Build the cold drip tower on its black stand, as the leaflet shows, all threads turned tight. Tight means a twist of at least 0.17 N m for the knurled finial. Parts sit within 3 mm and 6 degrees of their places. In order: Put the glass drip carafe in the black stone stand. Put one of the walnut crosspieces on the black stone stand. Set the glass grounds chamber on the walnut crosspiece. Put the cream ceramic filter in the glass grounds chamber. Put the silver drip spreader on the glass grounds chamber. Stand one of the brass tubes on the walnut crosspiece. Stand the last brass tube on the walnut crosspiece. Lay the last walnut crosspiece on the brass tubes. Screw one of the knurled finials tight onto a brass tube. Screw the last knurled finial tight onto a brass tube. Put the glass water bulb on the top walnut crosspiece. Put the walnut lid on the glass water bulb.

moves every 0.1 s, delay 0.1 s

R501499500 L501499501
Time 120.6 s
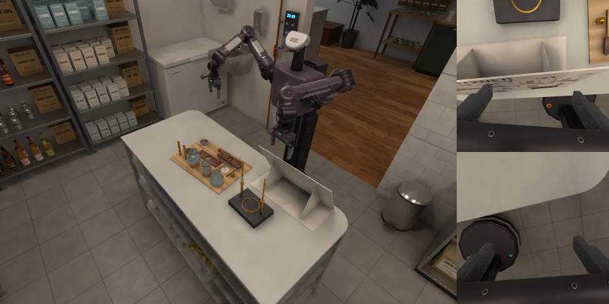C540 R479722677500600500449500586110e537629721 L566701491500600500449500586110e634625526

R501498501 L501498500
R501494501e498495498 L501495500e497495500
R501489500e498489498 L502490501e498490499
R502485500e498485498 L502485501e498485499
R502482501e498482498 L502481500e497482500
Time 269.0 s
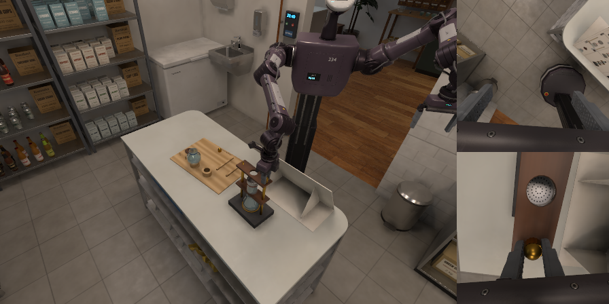C540 R543704446500600500561500579023e545614520 L695642454500600500403500524110e718567527

R499499505500551500500
R499499505500551500500e509507497
R499499505500551500500e508503496
R499499505500550500500e508504498
R499499505500551500500e508505499
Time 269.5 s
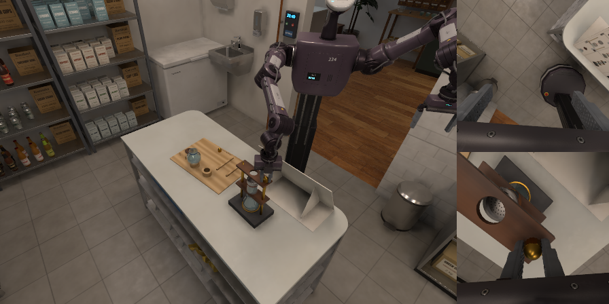C540 R543704446500600500599500483023e546617519 L695642454500600500403500524110e719566527

R499499505500551500500e507504497
R499499505500550500500e506502498
R499499505500550500500e506503498
R499499505500551500500e506503498
R499499505500551500500e506503498
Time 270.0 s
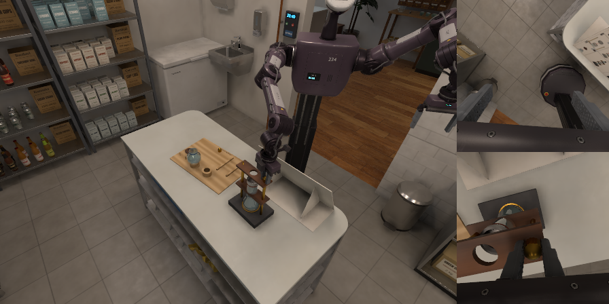C540 R543704446500600500541500409023e546618519 L695642454500600500403500524110e718567527

R499499505500551500500e506504498
R499499505500551500500e506505498
R499499505500551500500e505503497
R499499505500551500500e506503498
R499499505500551500500e507505497
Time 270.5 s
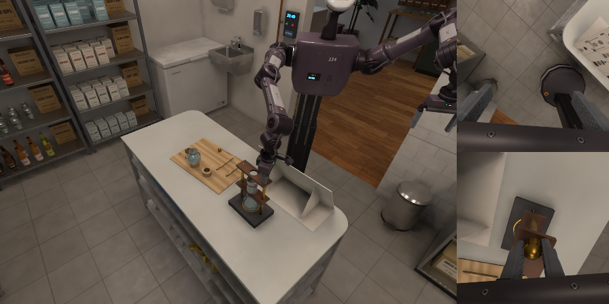C540 R543705446501600500456500410023e545618520 L695642454500600500403500524110e718566527

R499499505500551500500e507504498
R499499505500551500500e506503498
R499499505500550500500e506503498
R499499505500550500500e506502498
R499499505500551500500e507502497
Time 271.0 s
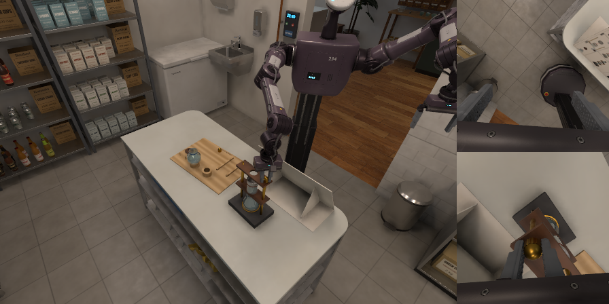C540 R543705446500600500400500497023e545618520 L696642454500600500403500524110e719566527

R499499504500551500500e508504498
R499499504500547500510e508505498
R499499505500529500500e507504497
R499499505500510500500e506502498
Re506501499
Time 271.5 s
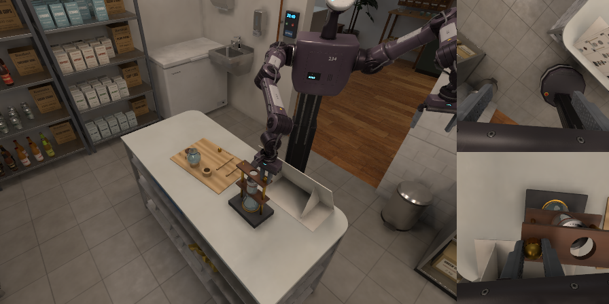C540 R543705446500600500425500566023e545618520 L695642454500600500403500524110e719566527

hold
hold
R501499503500496500500
R501499503500478500500
R500500504500459500500
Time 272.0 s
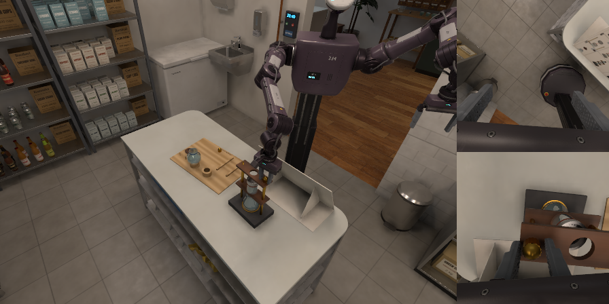C540 R543704446500600500420500560033e546618519 L695642454500600500403500524110e719566527

R499499504500451500500
R499499504500449500500e502490499
R500499504500449500500e503491499
R499499505500450500500e504502499
R500499503500450500500e506505497
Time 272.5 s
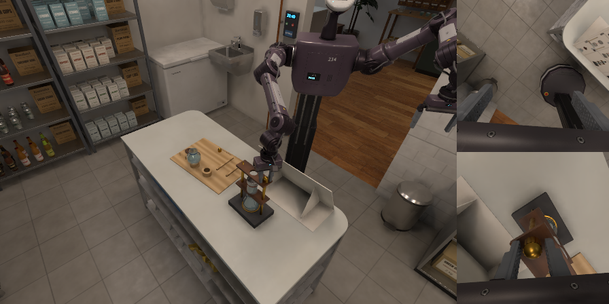C540 R543704446500600500405500470033e545613520 L695642454500600500403500524110e718567527

R499501504500450500500
R500500503500449500500e506504498
R499499503500449500500
R500500504500449500500e506504499
R499498503500449500500e506505497
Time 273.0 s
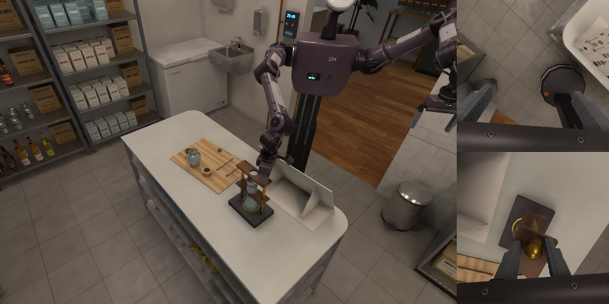C540 R543705446500600500472500404033e545612520 L695642454500600500403500524110e718566527

R499500504500450500500e505506498
R499499503500450500500e507506498
R499499503500449500500e505504497
R500499503500449500500e506503498
R500500503500449500500e507505498
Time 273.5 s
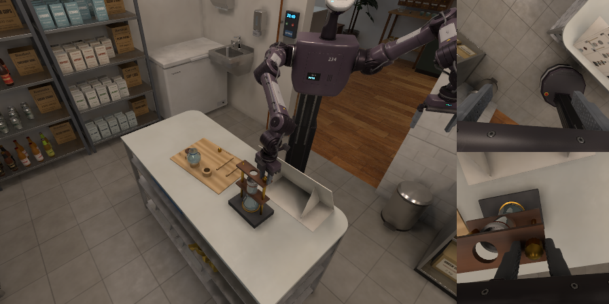C540 R543704446500600500556500417033e545613520 L695642454500600500403500524110e718566527

R500499503500449499500e507506498
R499499503500450499500e506504498
R499500503500450500500e505502497
R499500503500449500500e505503497
R499499504500449500500e503504497
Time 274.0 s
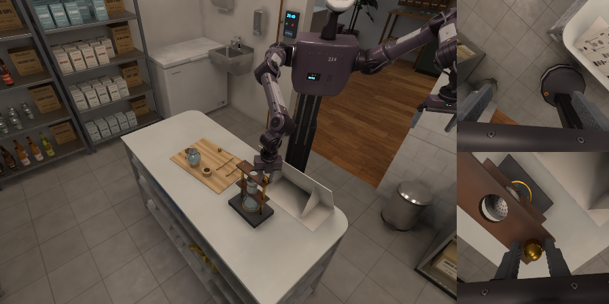C540 R543705446500600501600500500033e545612520 L695642454500600500403500524110e718567527

R500499504500449500500e505505498
R499500503500450500500e506504497
R500500503500450499500e506505498
R500499503500449499500e504504497
R499499503500449500500
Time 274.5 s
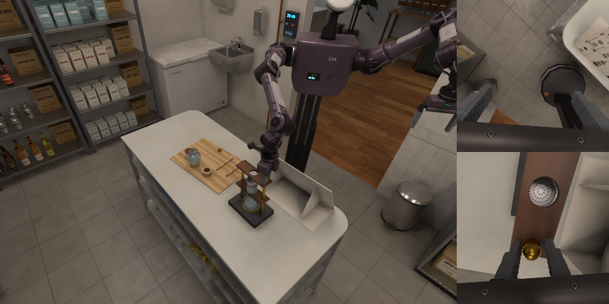C540 R543705446500600500547499588033e545612520 L695643454500600500403500524110e718566527

R498499503500453500500
R499499504500471500500
hold
R499500503500499500500
R500500503500500500479
